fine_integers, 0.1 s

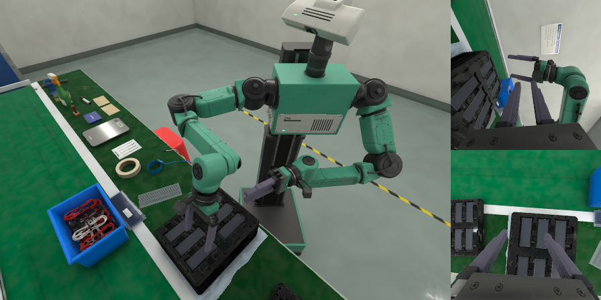R 487 -374 221, 31 -17 -93, -70 -71 -11, 80. L 390 -226 280, 50 -87 -1, 0 -2 100, 22. Camera 756 -290 832, -71 -1 -70, -1 100 0
48719,-37352,22085,28181,-11893,5591,7963,39037,-22613,28024,15472,4005,4134,2165

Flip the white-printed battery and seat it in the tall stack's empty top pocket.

48559,-37231,22672,28189,-11893,5518,7963,39076,-22629,28013,15473,4010,4134,2165
